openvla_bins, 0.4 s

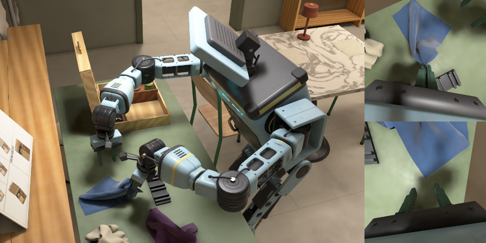R -296 153 1583, -5 83 55, -88 23 -43, 45. L -173 236 1481, -36 65 67, 33 -58 75, 2. Base. Camera 1192, 3 -78 -62

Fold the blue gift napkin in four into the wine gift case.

129 139 124 141 87 91 104 128 128 128 128 128 128 4 128 128 128
